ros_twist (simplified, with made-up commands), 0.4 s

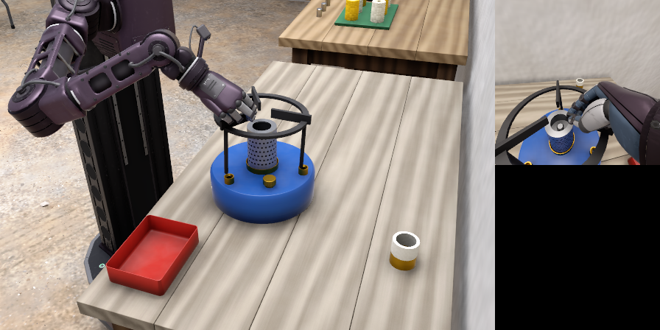R 549 -100 1007, 6 60 -80, 99 -10 0, 0, tips 13 32 104, 20 45 106, 6 45 105, -8 33 51, -18 33 46. Base. Camera 1173 -723 1474, -59 59 -55, 72 70 -3

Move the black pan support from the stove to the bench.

twist: {linear: {x: -0.002, y: -0.001, z: 0.018}, angular: {x: 0.00, y: 0.00, z: 0.00}}
gripper: {position: 0.000}
thumb: {thumb_x: 0.000, thumb_y: 0.000, thumb_z: 0.000}
index: {index_x: 0.000, index_y: 0.000, index_z: 0.000}
middle: {middle_x: 0.000, middle_y: 0.000, middle_z: 0.000}
ring: {ring_x: 0.000, ring_y: 0.001, ring_z: -0.007}
little: {little_x: -0.001, little_y: 0.004, little_z: -0.005}
cmd_vel: {linear: {x: 0.000, y: 0.000}, angular: {z: 0.000}}
